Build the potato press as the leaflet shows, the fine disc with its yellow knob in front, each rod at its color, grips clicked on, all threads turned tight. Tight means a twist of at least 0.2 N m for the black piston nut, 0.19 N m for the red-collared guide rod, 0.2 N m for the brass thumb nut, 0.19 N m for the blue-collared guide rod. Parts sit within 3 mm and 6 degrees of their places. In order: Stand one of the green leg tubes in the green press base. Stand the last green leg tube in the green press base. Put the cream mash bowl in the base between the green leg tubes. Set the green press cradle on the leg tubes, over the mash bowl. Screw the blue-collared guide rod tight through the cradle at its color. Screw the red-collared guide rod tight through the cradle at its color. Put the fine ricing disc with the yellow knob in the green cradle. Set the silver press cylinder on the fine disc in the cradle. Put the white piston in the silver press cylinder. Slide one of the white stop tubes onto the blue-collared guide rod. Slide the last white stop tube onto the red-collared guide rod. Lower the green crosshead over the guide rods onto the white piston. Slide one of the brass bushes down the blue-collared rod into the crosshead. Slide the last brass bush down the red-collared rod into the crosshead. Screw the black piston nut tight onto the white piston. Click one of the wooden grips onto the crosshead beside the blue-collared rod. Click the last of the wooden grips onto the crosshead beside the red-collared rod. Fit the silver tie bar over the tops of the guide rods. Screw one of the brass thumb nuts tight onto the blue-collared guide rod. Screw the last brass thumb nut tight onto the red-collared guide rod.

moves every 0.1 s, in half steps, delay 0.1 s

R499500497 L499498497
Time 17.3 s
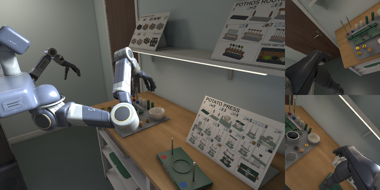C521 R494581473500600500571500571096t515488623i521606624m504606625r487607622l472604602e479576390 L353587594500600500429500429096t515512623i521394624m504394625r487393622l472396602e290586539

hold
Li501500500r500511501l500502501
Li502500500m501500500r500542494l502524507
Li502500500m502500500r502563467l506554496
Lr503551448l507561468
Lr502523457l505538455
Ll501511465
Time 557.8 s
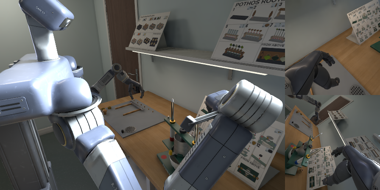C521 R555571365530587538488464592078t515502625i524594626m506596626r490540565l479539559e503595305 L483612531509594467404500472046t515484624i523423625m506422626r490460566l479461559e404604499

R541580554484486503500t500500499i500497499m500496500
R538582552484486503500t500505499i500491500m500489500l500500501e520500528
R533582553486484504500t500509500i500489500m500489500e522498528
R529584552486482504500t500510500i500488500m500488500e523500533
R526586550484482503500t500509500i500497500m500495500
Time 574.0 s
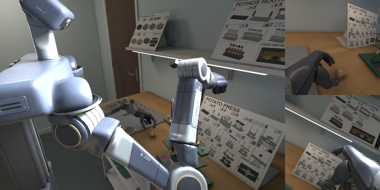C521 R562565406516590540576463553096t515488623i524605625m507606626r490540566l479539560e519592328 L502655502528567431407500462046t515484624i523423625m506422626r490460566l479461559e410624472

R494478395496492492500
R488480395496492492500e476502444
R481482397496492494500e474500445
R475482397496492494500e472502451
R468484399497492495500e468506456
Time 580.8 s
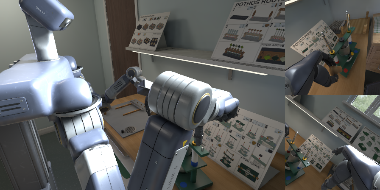C521 R539557346523590537562457565096t515488623i524605624m507606626r490540566l479539560e491594294 L508602448492597477404498528027t515474624i523432625m507432625r490457556l478458551e439601497

L515458402527522490500e601428493
L520462401527520490500
L524466402527516488500
L526474401530512487500
L530480402530510485500
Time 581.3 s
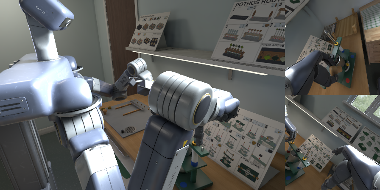C521 R539557346523590537562457565096t515488623i524605624m507606626r490540566l479539560e491594294 L514593425498600502410497543027t515474624i523432625m507432625r490457556l478458551e462585492

L535488406530508485500e578434422
R496498501 L541496414531506483500e565438418
L544502424531504483500e551452414
L545508433531504483500e540458416
L547514442532504481500
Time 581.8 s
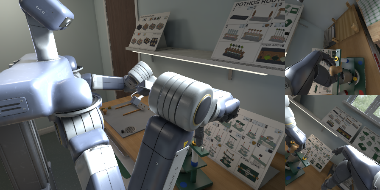C521 R539557346523590537562457565096t515488623i524605624m507606626r490540566l479539560e491594294 L526590400513594532413496548027t515474624i523432625m507432625r490457556l478458551e483568469

L550520451532506481500
L554522459529506482500
L557522468528508484500
L553522479523508487500
L545520492516508489500
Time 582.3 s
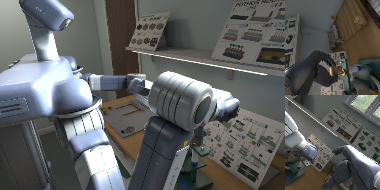C521 R539557346523590537562457565096t515488623i524605624m507606626r490540566l479539560e491594293 L543595386531575558415495552027t515474624i523432625m507432625r490457556l478458551e488561446

L530520499511506493500
L514522502
L503518503501502498500
hold
hold
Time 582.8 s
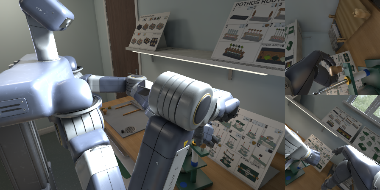C521 R539557346523590537562457565096t515488623i524605624m507606626r490540566l479539560e491594293 L550600386536570562416495555027t515474624i523432625m507432625r490457556l478458551e488563444

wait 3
L495500503
hold
L497498503
hold
hold
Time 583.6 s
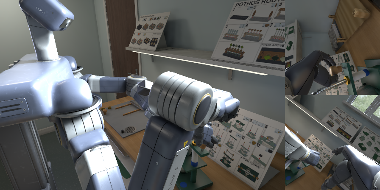C521 R539557346523590537562457565096t515488623i524605624m507606626r490540566l479539560e491594293 L549600386536570562416495555027t515474624i523432625m507432625r490457556l478458551e488563444

L496500501501500498500
L495502503501500496500
L497504503502500494500e501496498
hold
L497502501501500498500
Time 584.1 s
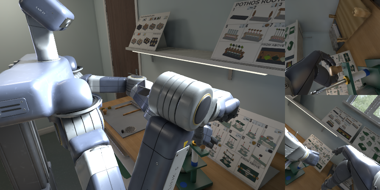C521 R539557346523590537562457565096t515488623i524605624m507606626r490540566l479539560e491594293 L550601386538568563416497555027t515474624i523432625m507432625r490457556l478458551e488563445

L496506501501500498500
L496506501
L497506501
L497508501
L497510501t499488497m499507498
